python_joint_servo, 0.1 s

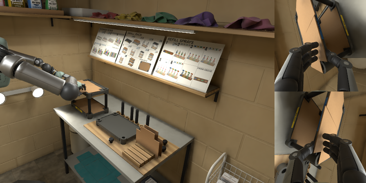R joints 56 39 -82 107 -18 -40 81, 620 -2 1032, 67 46 -58, 49 31 81, 17, tips 0 -19 146, 23 15 146, 0 15 146, -23 15 146. L joints 55 65 -78 106 -19 -11 74, 628 212 1033, 63 -50 -59, -47 36 -80, 16, tips 0 21 146, 23 -13 146, 0 -13 146, -23 -13 146. Torso joints 879. Base. Camera -93 -1310 1619, 68 64 -37, 70 -71 6
right.servo_j([0.976, 0.678, -1.426, 1.873, -0.309, -0.699, 1.409])
right.gripper.move(0.017)
right.move_thumb(0.000, -0.019, 0.146)
right.move_index(0.023, 0.015, 0.146)
right.move_middle(0.000, 0.015, 0.146)
right.move_ring(-0.023, 0.015, 0.146)
left.servo_j([0.962, 1.133, -1.370, 1.858, -0.329, -0.187, 1.294])
left.gripper.move(0.016)
left.move_thumb(0.000, 0.021, 0.146)
left.move_index(0.023, -0.013, 0.146)
left.move_middle(0.000, -0.013, 0.146)
left.move_ring(-0.023, -0.013, 0.146)
torso.move(0.879)
base.move(0.000, 0.000, 0.000)

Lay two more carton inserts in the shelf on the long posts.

right.servo_j([0.977, 0.678, -1.426, 1.873, -0.310, -0.699, 1.410])
right.gripper.move(0.022)
right.move_thumb(0.000, -0.021, 0.144)
right.move_index(0.023, 0.018, 0.147)
right.move_middle(0.000, 0.018, 0.147)
right.move_ring(-0.023, 0.018, 0.147)
left.servo_j([0.964, 1.133, -1.369, 1.857, -0.331, -0.186, 1.295])
left.gripper.move(0.022)
left.move_thumb(0.000, 0.021, 0.145)
left.move_index(0.023, -0.018, 0.147)
left.move_middle(0.000, -0.018, 0.147)
left.move_ring(-0.023, -0.018, 0.146)
